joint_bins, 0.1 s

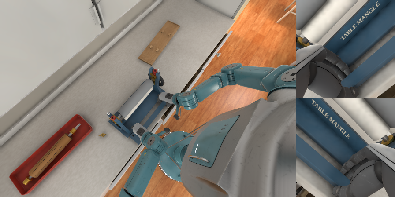R joints 30 31 -69 118 1 -86 72, 374 -96 16, 0 0 -100, 100 -1 0, 25, tips 15 25 125, 21 65 126, 4 66 126. L joints 45 38 -86 120 8 -81 85, 376 118 16, 0 0 -100, -100 1 0, 26, tips 15 -26 125, 21 -67 125, 4 -66 126. Torso joints 422. Base. Camera 289 176 801, 21 -29 -93, -79 -61 1

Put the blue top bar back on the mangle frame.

128 128 128 128 128 128 128 24 129 135 126 128 124 127 129 126 127 128 128 128 128 128 128 128 62 128 125 128 128 128 128 128 129 128 128 128 128 128
